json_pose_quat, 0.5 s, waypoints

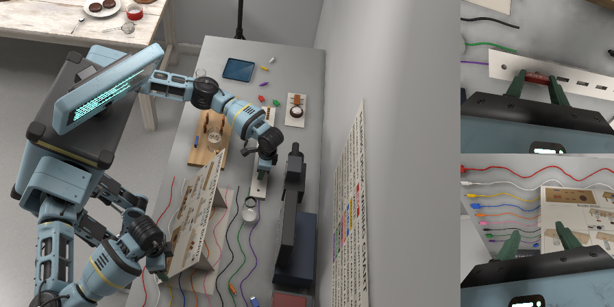R 390 -366 235, 13 2 -99, -25 97 -1, 72. L 636 138 49, -9 0 -100, -1 100 0, 45. Base. Camera 629 -853 1492, -7 59 -80, 99 15 2
{"right": {"position": [0.390, -0.366, 0.235], "rotation": [0.066, -0.128, 0.990, 0.003], "gripper": 0.072}, "left": {"position": [0.636, 0.138, 0.049], "rotation": [0.045, 0.005, -0.999, -0.001], "gripper": 0.045}, "base": [0.000, 0.000, 0.000]}

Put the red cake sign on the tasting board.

{"left": {"position": [0.631, 0.139, 0.083], "gripper": 0.042}}
